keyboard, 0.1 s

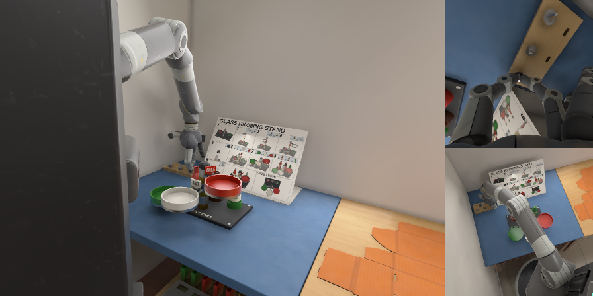R -121 446 1183, 1 100 7, 13 -7 99, 3, tips 0 -14 176, 30 122 160, 0 12 178, -30 118 163. Base. Camera 499, 1 29 96, 100 -5 0

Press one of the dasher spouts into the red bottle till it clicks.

> r6 x3 thumb 0 1 0 index 0 -1 2 middle 0 -1 0 ring 0 -3 2
